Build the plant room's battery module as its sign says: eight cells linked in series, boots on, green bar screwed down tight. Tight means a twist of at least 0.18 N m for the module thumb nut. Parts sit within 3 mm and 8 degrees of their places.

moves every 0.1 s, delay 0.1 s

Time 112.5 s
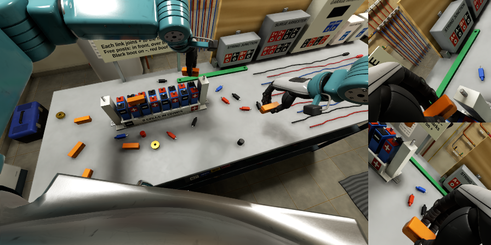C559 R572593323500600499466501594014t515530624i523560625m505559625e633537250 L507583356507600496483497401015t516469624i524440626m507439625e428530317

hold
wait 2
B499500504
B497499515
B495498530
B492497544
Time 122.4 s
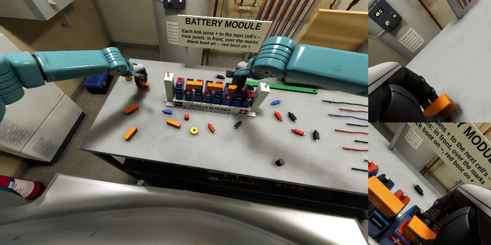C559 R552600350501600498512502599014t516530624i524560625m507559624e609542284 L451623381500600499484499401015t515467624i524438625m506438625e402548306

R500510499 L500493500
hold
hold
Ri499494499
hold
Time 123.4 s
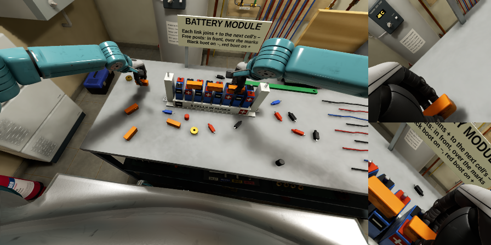C558 R552600350500600499512501599013t515530624i523559624m506558624e609543285 L451620382500600499484499401015t515467624i524438626m506438625e402546307

hold
hold
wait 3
R500505499499500500500t502520494i499493498m500491497 L501492502
R500501500t501508498i500497499m500497499 L505484503
R500501500500500500500t500499500i500501500m500500499 L515476506
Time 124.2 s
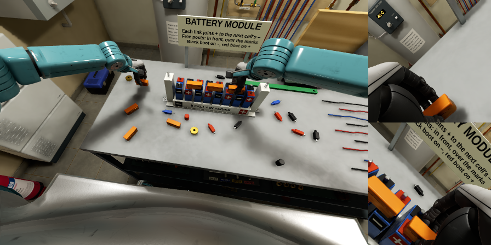C558 R552600350501600499512501599013t515530624i523559624m506558624e609543285 L451619382500600499484499401015t515467624i524438626m506438625e401546307

R500501500t500499500m500501500 L526472509
R500500500t500499500i500502500m500502500 L536468512e525485515
R500497500t500499500i500502500m500502500 L544466513e532484517
R500492500t500497500i500504500m500504500 L548467508501499500500e534485516
R499486499t500498499i500502500m500502500 L549469500e533487514
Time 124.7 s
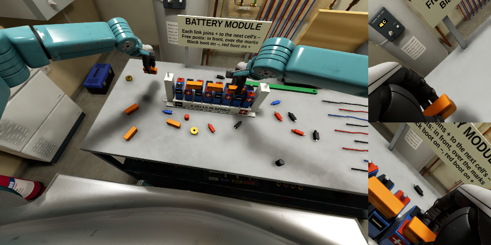C559 R552600350501600498512502599019t515527624i524561625m506561624e609543284 L466604387500600499484499401015t515467624i524438626m506438625e411540312

R498480495500501500500t500494500i500507501m500509501 L548473488e526487509
R497478487500502500500t500496500i500507501 L547478477e522489507
R492485471500505500500i500507501m500507501 L544483467e518489505
R487497456500507500500i500504500m500503500 L540488461
R485508452500508500500 L533494464
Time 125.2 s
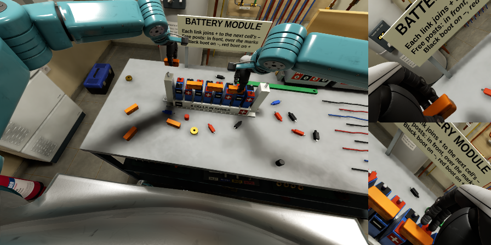C559 R551591346500600499515501599032t515522624i524569625m506569625e610539284 L489591381500600500484500401015t515467624i524438626m506438625e424533317

R487516456500507500500m500501500e497509502 L525501472500499500500t503478492i498514495
R490523469500505500500 L515507484
R494527482 L507511492
R497525491499501500500t500501500 L502508498
R499518496
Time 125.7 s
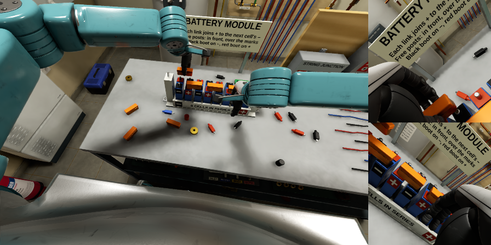C559 R544599325500600500526500597035t515521624i524571625m506572625e609544284 L503592366500600501485501401015t515468624i524438626m506438625e430533318

R500509499
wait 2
R500500500
hold
L499499500
L499499499
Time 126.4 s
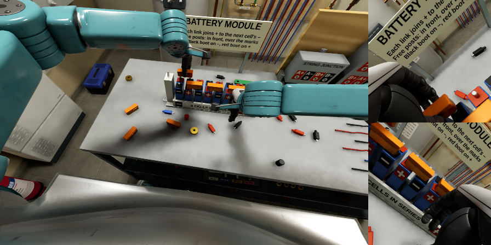C559 R544604324500600499526501596034t515522624i524571625m506572625e608547284 L503593366500600500485500401015t515468624i524438626m506438625e430534318

hold
hold
hold
L500504501500500499500
L501509501
L501510501
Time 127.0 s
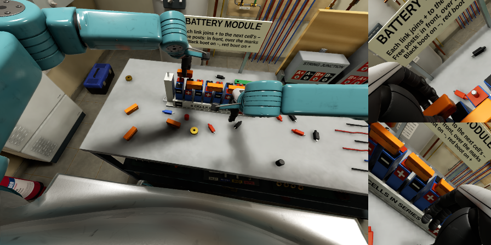C559 R544604324500600499526501596034t515522624i524571625m506572625e608547284 L503594366501600500485501401015t515468624i524438626m506438625e429534318

L500508500
L500507500
L500508499
L500509500e501502500
L500509500t504478492i497514494e501502500
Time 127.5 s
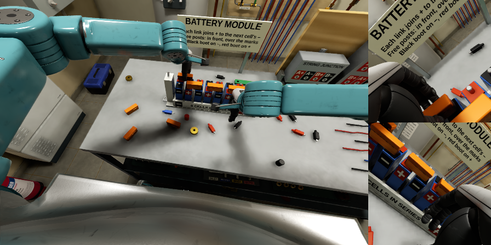C559 R544604324500600499526501596034t515522624i524571625m506572625e608547284 L503598366501600501485501401015t515468624i524438626m506438625e430537318

L500508500e501503500
L500511500e501505500
hold
L499509499
hold
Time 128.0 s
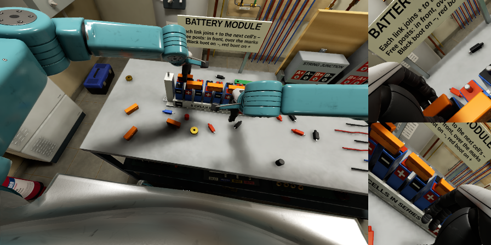C558 R544604324500600499526501596034t515522624i524571625m506572625e608547284 L503600367501600501485501401014t515469624i524440624m506440624e430538318

hold
hold
R492503502500501500500 L500505500t502486496i499507498m500505498
R481506503500502500500 L500501500500500500500t500499500i500501500m500501500
R467509504500503500500e468508520 L500500500t500501500i500499500m500499500
R456511505500503500500e456510524 Lt500501500i500499500m500499500
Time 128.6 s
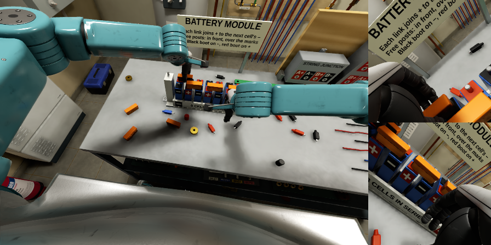C559 R538606325500600499528501596034t515522624i524571625m506572625e605549286 L503599366501600501485501401016t515470625i524439625m506439624e430537318

R447514505501504500500e446514524 L500500499t500501500i500498500m500498500
R443516506501504500500e440516520 L500497500t500502500i500498500m500497500
R441516506501504500500e438516514 L500490500t500503500i500496500m500496500
R442515505500505500500e438514508 L498482500t500501500i500498500m500498500
R446514505500504500500e442514502 L489475499t501505500i500494500m500494500
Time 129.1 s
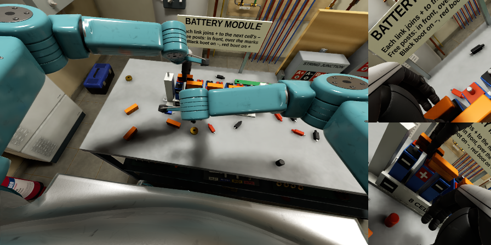C559 R510614328500600499535500594034t515522624i524571625m506572625e576556297 L503597366501600501485501401023t514473625i524435625m506435624e430536318

R452512505501503501500e450519495 L476471499i500494500
R464510503501502501500e463516493 L458476498m500495501
R477506502501502500500 L444483496
R489503501 L438491496
L436497496m500499500e448498473
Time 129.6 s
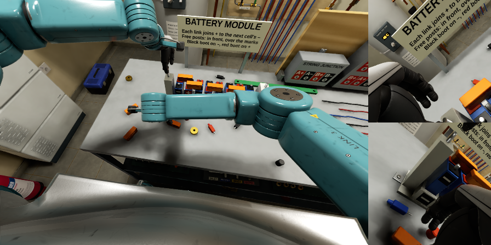C559 R490619330501600500541500591034t515522624i524571625m506572625e553563296 L483585365502600502485502401033t515477625i524429625m506429625e414530313

L436504496i500499500e451500469
L438509496
L442514496
L449516496
L462514497
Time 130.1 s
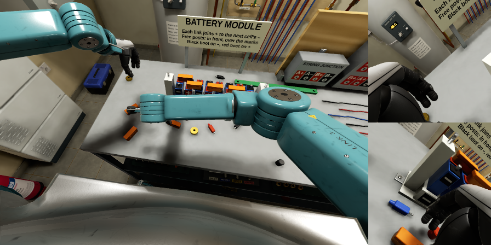C559 R490619330500600500540500591034t515522624i524571625m506572625e552563296 L454588363502600502485502401034t515478625i524428625m506428625e389532297

L475509499
L488505500
hold
hold
hold
hold
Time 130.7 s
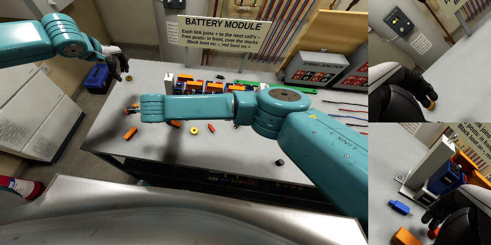C559 R490619330500600500540500591034t515522624i524571625m506572625e552563296 L442593362501600501485501401035t515478625i524428625m506428625e382534290

R500507500e501509497
R501514499500500501500t500502500i500498500m500497500e502517493
R502519498t500504500i500495500m500495500e501518492
R501519499m500495500e500516492
R500517499t500504500i500495500m500495500e499515492
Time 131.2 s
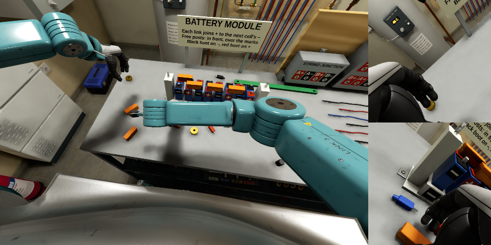C559 R490624329500600500541500591031t515524624i524570625m506569625e552568294 L442592362501600501485501401035t515478625i524428625m506428625e382534290

R500512500t500503500i500495500m500495500e498511493
R500506500500500500500t500503500i500495500m500495500e499506496
Rt500503500i500495500m500495500
Rt500504500i500495500m500495500
Rt500504500i500497500m500499500
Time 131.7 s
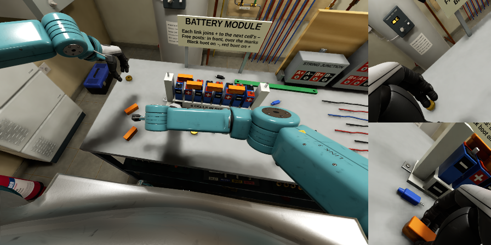C559 R490629329500600500540500591018t515528624i524562626m506562626e552573291 L442592362501600501485501401035t515478625i524428625m506428625e382534290

Rt501508498i499496499m500496498
Rt502517495i499493497m500492496
R500496500t502524491i498489495m499488494
R500490500
R500483501t502524492i498487496m499488495
R500480501t502523492
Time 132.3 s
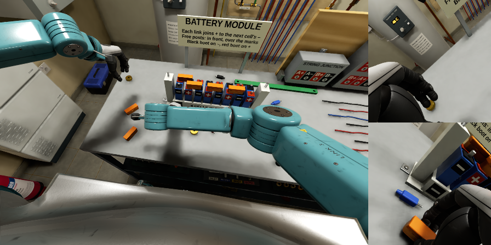C559 R490626329500600500540500591014t515531624i524560625m506560625e552572291 L442592362501600501485501401035t515478625i524428625m506428625e382534290

R500482500e501490506
R500488499e500489506
R500493500
hold
hold
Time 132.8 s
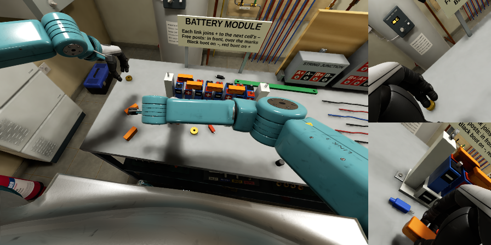C559 R490620329500600500540500591014t515531624i524560625m506560625e553568294 L442592362501600501485501401035t515478625i524428625m506428625e382534290

hold
R508497500 L500508496500492500500
R517493499 L500517490499483500500
R530489498500499500500 L501530484499472500500e508509510
R541485498500498500500 L500539479499463501500e517515518
R550483498499497500500 L501543477499459501500e522519522
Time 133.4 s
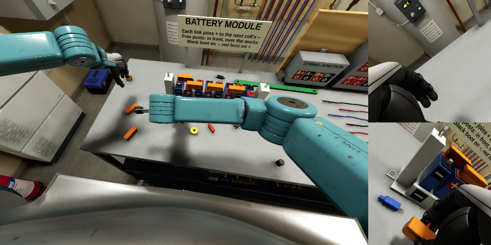C559 R495618329500600500540500592014t515530624i524560625m506560625e560568294 L442597360501600501502501400035t515478625i524428625m506428625e384536292

R554481497499497500500 L501541478500459500500e525522522
R555480497 L500532483500467500500
R556479497500498500500e556484487 L500522488500478501500
R556480497500497500500e556481482 L500511494500489501500
R556480496499497499500e554481477
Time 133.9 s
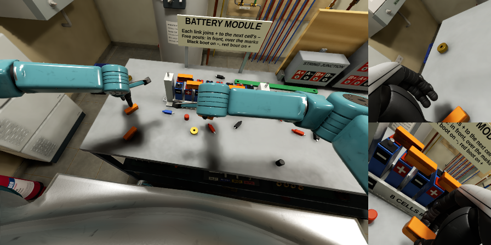C559 R522608327499600500536500593014t515530624i524560625m506560625e589562291 L442617349500600500563500422035t515478625i524428625m506428625e394546301

R556480496499498499500e551481472
R555480497500498500500e548480467
R550482497500498500500e542481466
R544484497499498500500e534483468
R532488498e524488475
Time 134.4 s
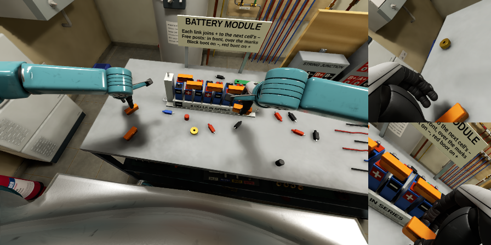C559 R554598325499600500531500595014t515530624i524560625m506560625e616552275 L442619348500600500567500426035t515478625i524428625m506428625e395547302

R521492499500499499500e515492483
R510496500
hold
hold
hold
R500499500 L500507500499500499500
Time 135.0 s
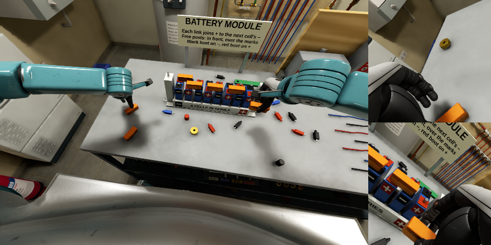C559 R564594325500600499529501596014t515530624i524560625m506560625e623548267 L442619348500600500567500426035t515478625i524428625m506428625e395547302

L500514500499501499500t500496500i500502500m500503500
L501518500t500494500i500504500m500505500
L501518499
L500516499t500495500i500504500m500505500
L499512500t500495500i500504500m500505500
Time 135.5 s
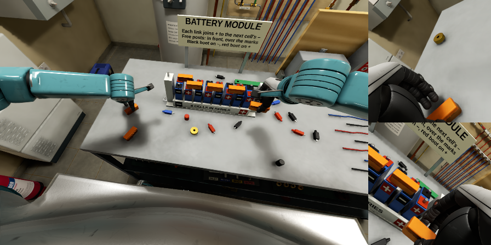C559 R564594325500600499530501596014t515530624i524560625m506560625e623548267 L442625348500600499567499425026t515473625i524431625m506432625e396550302

L500507500i500504500m500505500
Lt500498500i500504500m500505500
Lt500501500i500504501m500501500
Li500504501
Lt500494498i500501499m500503498
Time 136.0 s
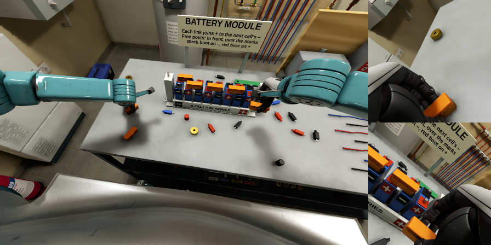C559 R564594325500600499530501596014t515530624i524560625m506560625e623548267 L442629348500600499567499425018t515470625i524436625m506437626e397552302

Lt501483495i499504498m500507497
L500496500t502475491i498508496m500511495
L500490500t502475490i498510496m499512495
L500483501t502477491i498511496
L499480500
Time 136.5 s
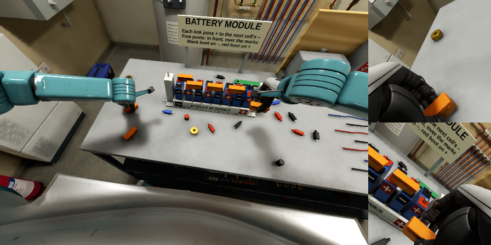C559 R564594325500600499530501596014t515530624i524560625m506560625e623548267 L442627348501600499567499425015t516467624i523437625m507438625e397551302

L499482500t502478492e497489500
L500487500
L500493500
Rt503524491 L500497500
hold
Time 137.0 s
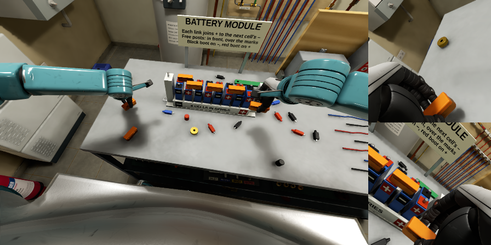C559 R564594325500600499530501596014t515530624i524560625m506560625e623548267 L442620348501600499567499425015t516467624i523437625m506438625e395547302

hold
L508494497500503500500
L517487494500506500500
L528477491500509501500
L538470487499513501500
